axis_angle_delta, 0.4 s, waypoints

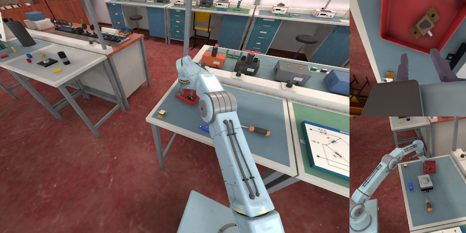R 638 448 80, 17 7 -98, 29 -96 -2, 44. Camera 11 218 599, 60 28 -75, 42 -91 0

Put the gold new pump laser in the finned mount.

position: -5.5 2.6 -0.1; rotation: -0.01 0.11 -0.99 44.3
